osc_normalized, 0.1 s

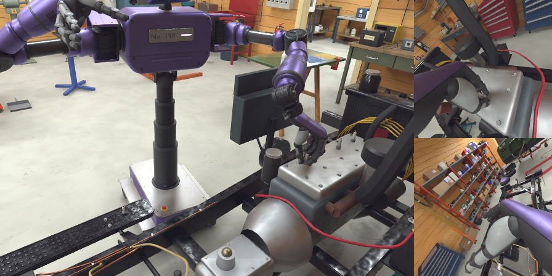R 623 -461 1491, 85 45 -27, 42 -89 -14, 168, tips 26 -19 216, 37 182 218, 7 183 219, -22 184 213, -49 181 180. L 917 357 903, 1 -3 -100, -50 -87 2, 10, tips 25 -63 217, 37 -98 219, 7 -100 220, -22 -95 213, -48 -99 191. Camera 1799 -674 1677, -77 43 -47, 46 88 5

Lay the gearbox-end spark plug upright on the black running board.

[0.000, 0.000, 0.000, 0.000, 0.000, 0.000, -1.00, 0.000, 0.000, 0.000, 0.000, 0.000, 0.000, 0.000, 0.000, 0.000, 0.000, 0.000, 0.000, 0.000, 0.000, 0.000, 0.003, 0.005, 0.000, 0.003, -0.003, 0.242, 1.00, 0.000, 0.000, 0.000, 0.000, 0.000, 0.000, 0.000, 0.000, 0.000, 0.000, 0.000, 0.000, 0.000, 0.000, 0.000]
